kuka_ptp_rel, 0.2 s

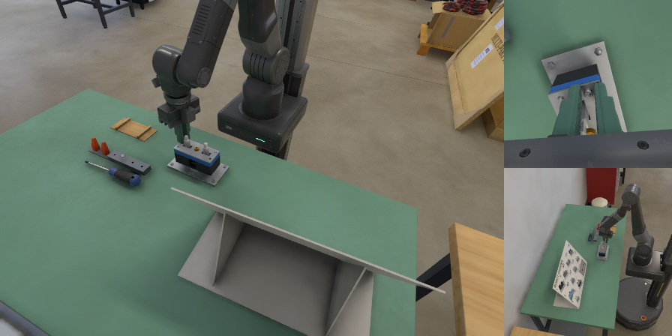R joints 7 28 116 0 35 -88, 378 -106 92, 0 0 -100, -99 16 0, 13. Torso joints 506. Base. Camera 852 330 612, -64 -28 -71, -46 88 7

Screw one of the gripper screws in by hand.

PTP_REL {A1 0.13, A2 0.13, A3 -0.17, A4 0.22, A5 0.19, A6 -22.32}
GRIP(0.0)
